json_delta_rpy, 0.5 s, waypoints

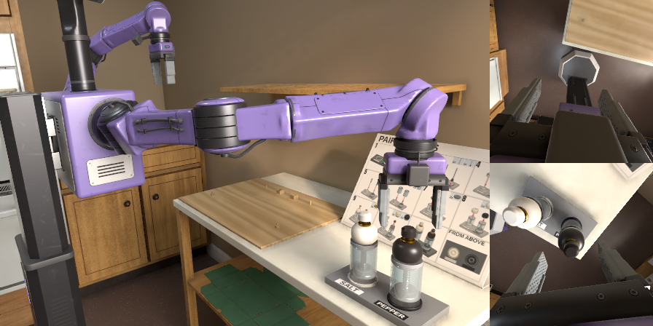R 413 -725 193, 0 0 -100, 66 -75 0, 82. L 351 150 456, 0 0 -100, 0 -100 0, 94. Base. Camera -198 -1058 475, 57 79 -24, 80 -60 -5

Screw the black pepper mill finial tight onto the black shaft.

{"right": {"position": {"x": 0.1, "y": 0.5, "z": 74.4}, "grip": 1.00}, "left": {"position": {"x": 0.0, "y": 0.4, "z": 0.0}}}
